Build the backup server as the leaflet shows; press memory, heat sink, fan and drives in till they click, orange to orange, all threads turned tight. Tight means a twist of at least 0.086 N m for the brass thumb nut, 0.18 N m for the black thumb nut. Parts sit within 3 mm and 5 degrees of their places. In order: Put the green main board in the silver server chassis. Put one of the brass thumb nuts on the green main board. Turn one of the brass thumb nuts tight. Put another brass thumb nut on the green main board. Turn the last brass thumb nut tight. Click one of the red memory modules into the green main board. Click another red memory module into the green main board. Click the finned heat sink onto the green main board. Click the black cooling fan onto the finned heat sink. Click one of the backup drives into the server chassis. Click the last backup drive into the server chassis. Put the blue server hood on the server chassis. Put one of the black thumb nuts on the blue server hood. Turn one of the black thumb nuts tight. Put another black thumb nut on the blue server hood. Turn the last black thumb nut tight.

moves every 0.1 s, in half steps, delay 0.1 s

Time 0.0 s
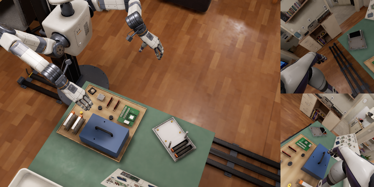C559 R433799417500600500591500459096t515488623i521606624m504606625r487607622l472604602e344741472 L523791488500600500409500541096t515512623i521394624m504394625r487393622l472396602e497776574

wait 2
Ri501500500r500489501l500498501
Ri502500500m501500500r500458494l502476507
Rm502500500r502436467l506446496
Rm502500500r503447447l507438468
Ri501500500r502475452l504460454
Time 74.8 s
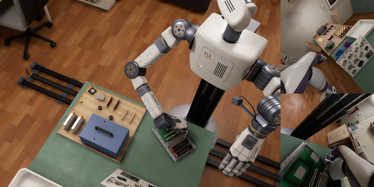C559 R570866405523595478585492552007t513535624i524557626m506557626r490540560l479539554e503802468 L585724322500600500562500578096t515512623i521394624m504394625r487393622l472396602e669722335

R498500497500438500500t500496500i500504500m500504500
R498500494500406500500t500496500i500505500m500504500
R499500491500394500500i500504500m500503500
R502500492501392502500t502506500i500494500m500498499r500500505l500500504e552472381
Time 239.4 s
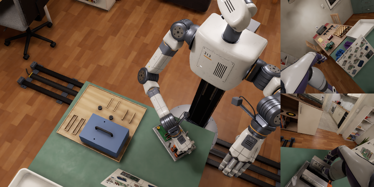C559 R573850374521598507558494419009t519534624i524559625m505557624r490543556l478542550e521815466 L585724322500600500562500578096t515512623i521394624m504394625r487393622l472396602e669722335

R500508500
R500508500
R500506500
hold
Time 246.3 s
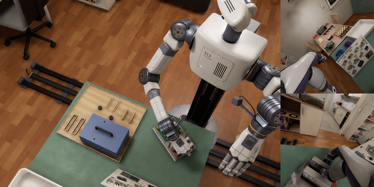C559 R573857374524596510560493420017t518530624i524563625m505561624r490543556l478542550e523815465 L585724322500600500562500578096t515512623i521394624m504394625r487393622l472396602e669722335

hold
hold
R498502501
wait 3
R500480500
R496460500t499497500i500502500m500503500r500499502l500499501
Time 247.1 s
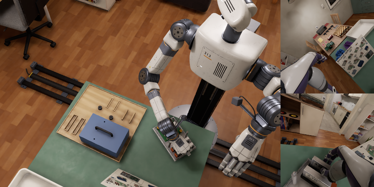C559 R573856374524596510560493420016t518530624i524563625m505561624r490543556l478542550e522815465 L585724322500600500562500578096t515512623i521394624m504394625r487393622l472396602e669722335

R481446503498504501500t498498501m500504501r500500504l501498505
R459444510499512503500t497498501i500502500m501504501r500499504l500499504
R430448517500520504500r500497504l501498504
R406454520499526506500r500498504l500499504
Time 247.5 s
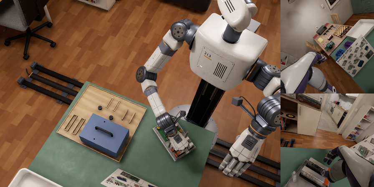C559 R565844376523597507553494416022t516528625i524565625m506565625r490542561l478540555e516813469 L585724322500600500562500578096t515512623i521394624m504394625r487393622l472396602e669722335

R392462525497530507500r500499504l501499504
R390468526498530508500r500501503l500500504
R389472524500530507500r500500502l500500502
R386474523500532507500r500500502l500500501
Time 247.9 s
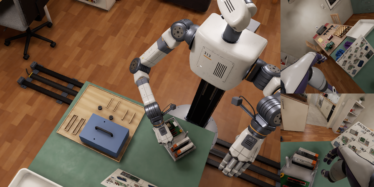C559 R542837380519598501534495406022t515528625i524565625m506565625r490541565l478539559e508808480 L585724322500600500562500578096t515512623i521394624m504394625r487393622l472396602e669722335

R386478523500532507500
R388480525501532509500
R388482525503532508500
R388484525503530508500
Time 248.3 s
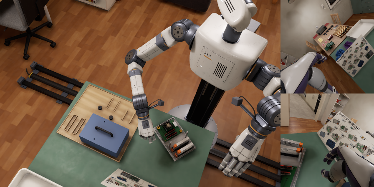C559 R518833385514599498512496401022t515528625i524565625m506565625r490541566l478539559e502803489 L585724322500600500562500578096t515512623i521394624m504394625r487393622l472396602e669722335

R386486523503530508500
R385488522503532508500
R386490523503532508500
R386492523503532508500e491486515
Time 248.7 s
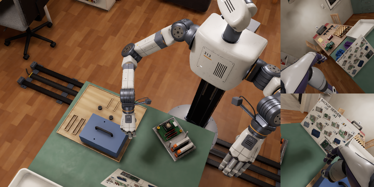C559 R495830389508600497490498401022t515528625i524565625m506565625r490541566l478539559e497798495 L585724322500600500562500578096t515512623i521394624m504394625r487393622l472396602e669722335

R385496524504532509500
R386500523504532509500
R390506521504530507500
R402514518504528507500
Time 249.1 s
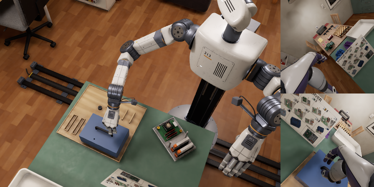C559 R471830394503600498468499405022t515528625i524565625m506565625r490541566l478539559e495795496 L585724322500600500562500578096t515512623i521394624m504394625r487393622l472396602e669722335

R429524515503520505500
R456528509502512503500
R480518506501506502500
R494508502
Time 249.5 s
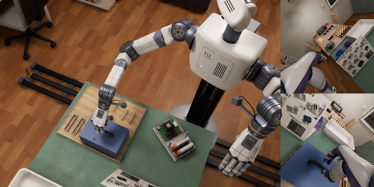C559 R460835396501600500458500409022t515528625i524565625m506565625r490541566l478539559e495795495 L585724322500600500562500578096t515512623i521394624m504394625r487393622l472396602e669722335

hold
hold
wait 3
R502498499
hold
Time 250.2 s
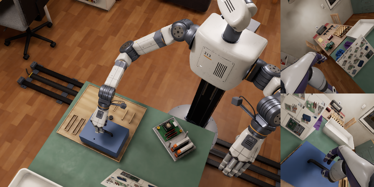C559 R460835396500600500458500409022t515528625i524565625m506565625r490541566l478539559e495795495 L585724322500600500562500578096t515512623i521394624m504394625r487393622l472396602e669722335

hold
hold
R498512497
R497524495
R497530495
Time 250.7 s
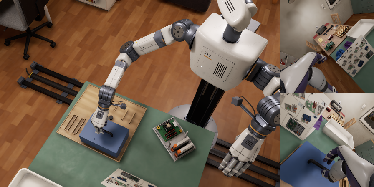C559 R460837395500600500458500409022t515528625i524565625m506565625r490541566l478539559e496796495 L585724322500600500562500578096t515512623i521394624m504394625r487393622l472396602e669722335

R498528497
R500526500
R500520500t500506500i500496500m500496500
R500510500
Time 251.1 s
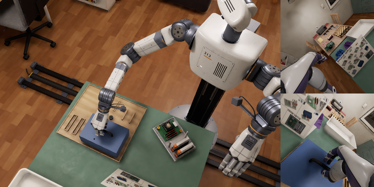C559 R460842395500600500458500409021t515529625i524564625m506564625r490541566l478539559e497798494 L585724322500600500562500578096t515512623i521394624m504394625r487393622l472396602e669722335

R500502500500498500500t500506500i500495500m500495500
Rt500505500i500495500m500495500
Rt499505500i500495500m500495500
Rt499500499i500495500m500495500
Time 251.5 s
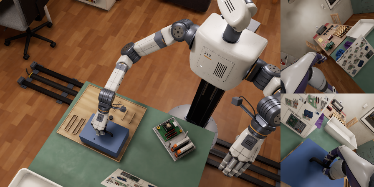C559 R460843395500600500459500409010t515534625i524559626m506559625r490541566l478539559e497798494 L585724322500600500562500578096t515512623i521394624m504394625r487393622l472396602e669722335

Rt500506498i499498499m500498499
R500502500500502500500t501515495i498494498m499495497r500500498l501500498
R500500500t502524491i498492496m499492495r500500497
R500492500t503525490i498490496m499491495l501500497
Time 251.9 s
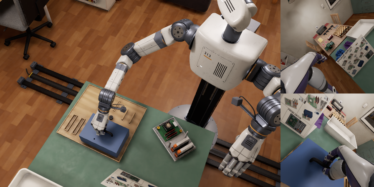C559 R460843395500600500458500409007t515535624i523558625m506558625r490541564l479539558e497798494 L585724322500600500562500578096t515512623i521394624m504394625r487393622l472396602e669722335

R499482498i498489496m500490495r500500497l501500497
R499470498t503523491r500500497
R500464500l500500498
R501472502t502522491r500500497l500500498
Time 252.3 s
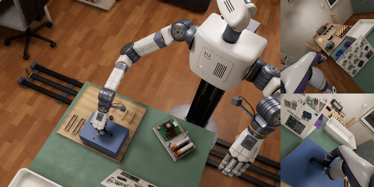C559 R459838395500600500458500409007t516536624i523558626m507558625r490540561l479539555e496797494 L585724322500600500562500578096t515512623i521394624m504394625r487393622l472396602e669722335

hold
R502494499r500501497l500501498
hold
hold
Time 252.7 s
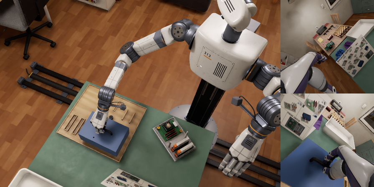C559 R460837395500600500458500409007t515536624i523558626m507558625r490541558l479540553e496796494 L585724322500600500562500578096t515512623i521394624m504394625r487393622l472396602e669722335

Rm498489495r499501498l500501499
R503496501500498500500
R517484501500490500500
R534472502498478501500r500501499l500501499
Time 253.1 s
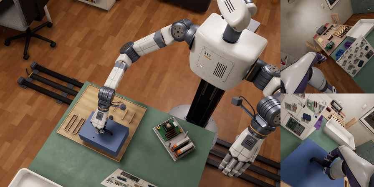C559 R461836395500600500461500408007t515536624i523558626m506557625r490542557l478541552e495796495 L585724322500600500562500578096t515512623i521394624m504394625r487393622l472396602e669722335

R559464502498462501500
R574464504500452500500
R584466505502446499500
R584468505502444499500
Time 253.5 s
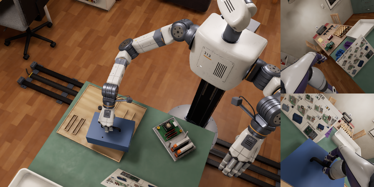C559 R475829396500600500491500400007t515536624i523558626m506558625r490542556l478542551e494793499 L585724322500600500562500578096t515512623i521394624m504394625r487393622l472396602e669722335

R583470503500444500500
R583472503500444500500
R583474503500444500500
R585474502501444497500
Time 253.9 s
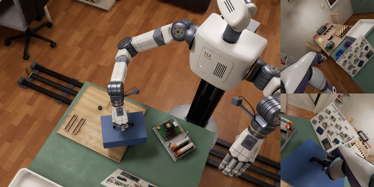C559 R492824397499600500530500405007t515536624i523558626m506558625r490542556l478542551e492791498 L585724322500600500562500578096t515512623i521394624m504394625r487393622l472396602e669722335

R588476503501444497500
R585476502500444500500
R586478504500444500500
R585476502502444499500
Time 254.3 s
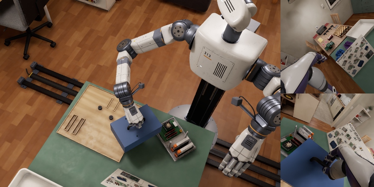C559 R509820398499600500565500424007t515536624i523558626m506558625r490542556l478542551e492791493 L585724322500600500562500578096t515512623i521394624m504394625r487393622l472396602e669722335

R583478503502444499500
R585480502499444498500
R585482502499444498500
R584482505502444499500
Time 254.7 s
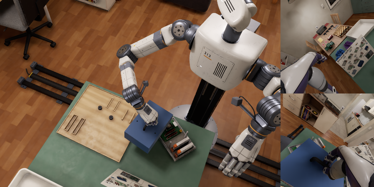C559 R527816398500600499589500455007t515536624i523558626m506558625r490542556l478542551e492792483 L585724322500600500562500578096t515512623i521394624m504394625r487393622l472396602e669722335

R584482505502446499500
R583484503500446500500t501521492i498488495
R585486502500446500500
R585488502500444500500
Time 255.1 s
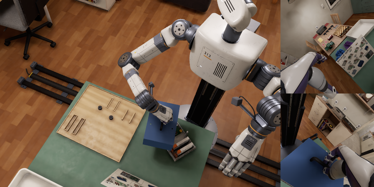C559 R542814399500600500599500488007t515536624i523558625m506557625r490542556l478542551e494793473 L585724322500600500562500578096t515512623i521394624m504394625r487393622l472396602e669722335

R585490502502444499500
R583492503502446499500e522492424
R583496503500446500500e513476425
R579502504500448500500e510466427
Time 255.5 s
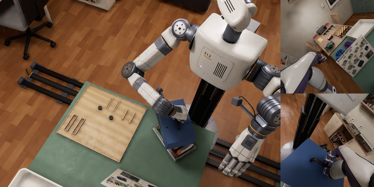C559 R559812400500600500596500528007t515536624i523558625m506557625r490542556l478542551e499794457 L585724322500600500562500578096t515512623i521394624m504394625r487393622l472396602e669722335

R562514503500460500500e516480444
R540520503500474500500e518498469
R520514501e513504487
R506504501501496497500e505502497
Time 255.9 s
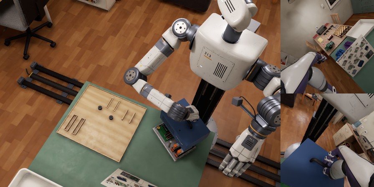C559 R571816401499600500586501552007t514536624i523557625m506557625r490542556l478542551e503790445 L585724322500600500562500578096t515512623i521394624m504394625r487393622l472396602e669722335

hold
hold
hold
R481498489498500501500
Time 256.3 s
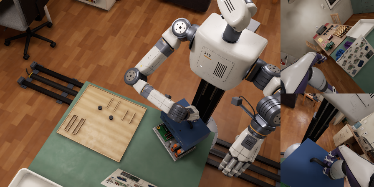C559 R571816401500600500585500552007t514536624i523557625m506557625r490542556l478542551e503790445 L585724322500600500562500578096t515512623i521394624m504394625r487393622l472396602e669722335

R461500477
R452510474498502501500
R458524479
R475542487
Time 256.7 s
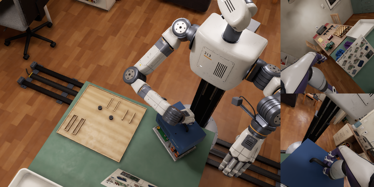C559 R563819396500600499586500552007t514536624i523557625m506557625r490542556l478542551e501789447 L585724322500600500562500578096t515512623i521394624m504394625r487393622l472396602e669722335

R492554495
R500562500
R500562500
R500558500
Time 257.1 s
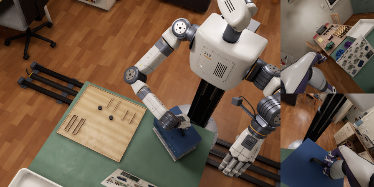C559 R561831396500600499586501552007t514536624i523557625m506557625r490542556l478542551e503793449 L585724322500600500562500578096t515512623i521394624m504394625r487393622l472396602e669722335

R500548500
R500530500
R501518502
R503510501
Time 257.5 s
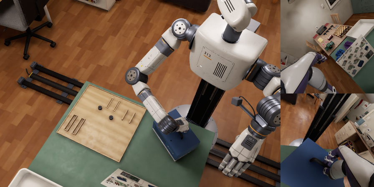C559 R561839396500600499586501552007t514536624i523557625m506557625r490542556l478542551e505795451 L585724322500600500562500578096t515512623i521394624m504394625r487393622l472396602e669722335

R500512500
R500514500
R500514500
R500508500
